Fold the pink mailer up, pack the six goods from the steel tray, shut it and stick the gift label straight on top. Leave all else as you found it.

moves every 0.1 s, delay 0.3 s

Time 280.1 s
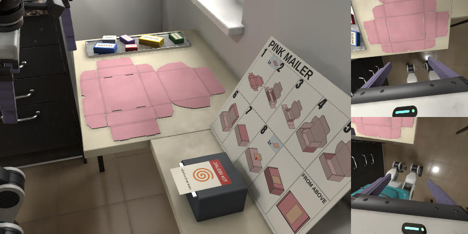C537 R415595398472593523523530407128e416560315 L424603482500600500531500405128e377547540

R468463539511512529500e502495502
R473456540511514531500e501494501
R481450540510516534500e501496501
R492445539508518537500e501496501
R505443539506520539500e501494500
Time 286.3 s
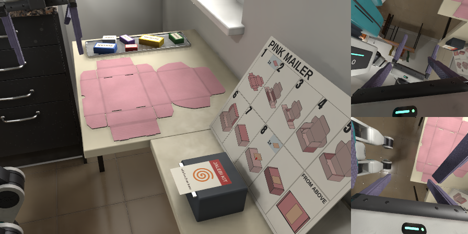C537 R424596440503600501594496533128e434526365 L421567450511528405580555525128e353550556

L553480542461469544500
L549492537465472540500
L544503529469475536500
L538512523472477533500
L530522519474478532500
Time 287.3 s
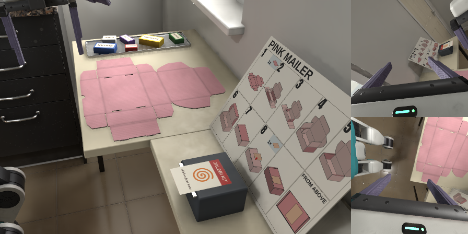C537 R424596440504600501594496533128e434526365 L465562482588513454455558432128e346554559

L479549505486482532500e511505496
L473547503488483531500e512503495
L469542502490483529500e512501495
L466535501491484529500e512501495
L465525499490485528500e511500495
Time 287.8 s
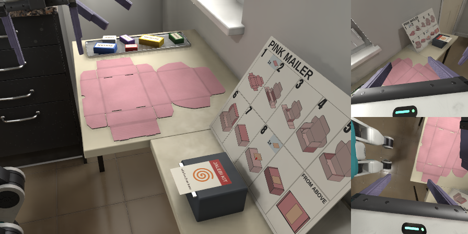C537 R424596440504600501594496533128e434526365 L459588486579555474466504406128e352556557

L470514498490486524500e509500496
L477504496490488520500e507500497
L482497494490491517500e508500496
L485493493490493515500
L488491493491494512500
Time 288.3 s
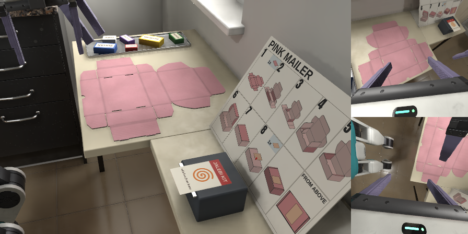C537 R424596440504600501594496533128e434527365 L441603486550584479500475403128e357557555

L491490493492496510500
L492491493493497508500
L493492495495497506500
L495494496496498505500
L497496497497499503500
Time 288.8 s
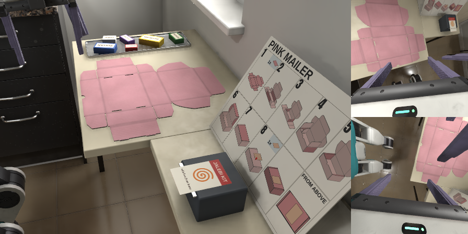C537 R424596440504600501594496533128e434527365 L434598482531590468520461410128e360556553

L499498498
hold
hold
hold
R500504500 L500504500e501506499
R500511500e500510500 L500511500e501514499
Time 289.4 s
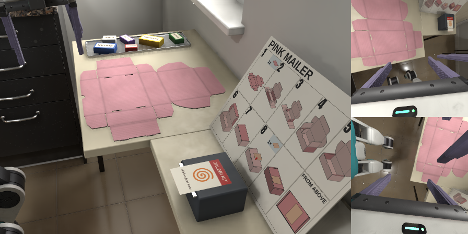C537 R424596440504600501594496533128e434527365 L432596480526590464525458413128e360556553

R500519500e500519500 L500519500e501520500
R500524500e500523500 L500524501e500523500
R500524500e501523500 L500524501e500523500
R500522500e501521500 L500522500e500521500
R501517500e500518500 L500517500e501518500
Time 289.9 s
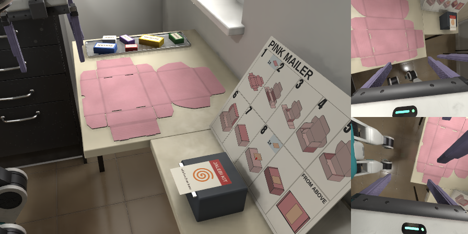C537 R424602440503600501594496533128e434531365 L432602480526590464525458413128e361561553

R500509500e499512500 L500509500e501512499
Re499504500
hold
hold
hold
